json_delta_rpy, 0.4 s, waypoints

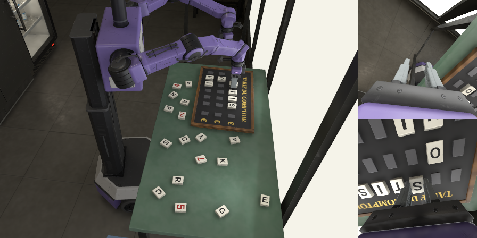R 596 30 863, 0 0 -100, 21 98 0, 32. L 588 324 883, 0 0 -100, 20 -98 0, 41. Base. Camera 236 -1225 1896, 4 70 -72, 100 -5 1

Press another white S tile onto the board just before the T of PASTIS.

{"right": {"position": {"x": -0.8, "y": -0.8, "z": -10.1}, "grip": 0.00}, "left": {"position": {"x": 0.0, "y": -0.1, "z": -0.2}}}
